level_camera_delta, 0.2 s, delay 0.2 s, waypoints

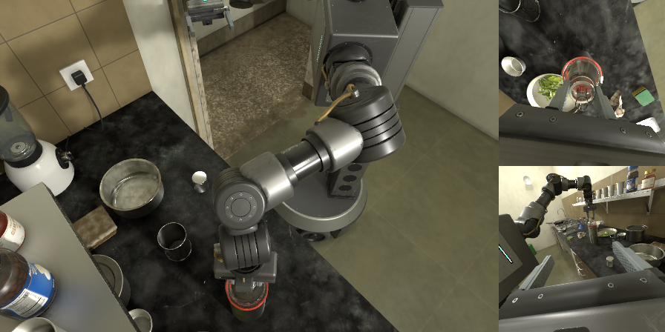R -118 624 911, 26 7 -96, -96 -3 -26, 110. L -11 710 185, 0 100 0, 100 0 -8, 43. Camera 967, -1 84 55, 100 1 0

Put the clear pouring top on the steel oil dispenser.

R500500500 L500517500500499500490
